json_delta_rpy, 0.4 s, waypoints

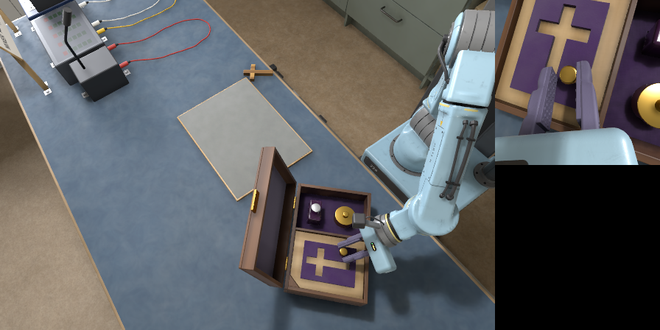R 522 120 88, 75 -29 -60, -36 -93 0, 22. Camera 760 185 890, -20 -41 -89, -83 56 -7

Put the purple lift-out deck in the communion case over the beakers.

{"arm": {"position": {"x": -8.5, "y": -30.5, "z": 20.0}, "rotation": {"roll": 0.0, "pitch": 0.3, "yaw": 0.1}, "grip": 0.62}}
